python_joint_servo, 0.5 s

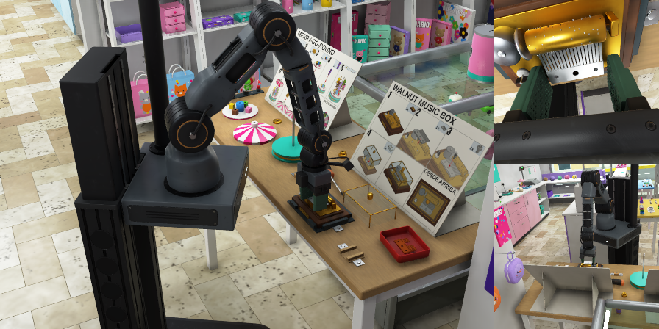R joints -20 36 130 -16 15 3, 371 100 54, 1 -7 -100, 54 -84 7, 62. Torso joints 586. Base. Camera 400 -1330 1027, -13 85 -51, 99 13 -3
arm.servo_j([-0.352, 0.636, 2.269, -0.287, 0.259, 0.060])
arm.gripper.move(0.062)
torso.move(0.586)
base.move(0.000, 0.000, 0.000)

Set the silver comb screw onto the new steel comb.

arm.servo_j([-0.356, 0.558, 2.286, -0.232, 0.319, 0.007])
arm.gripper.move(0.024)
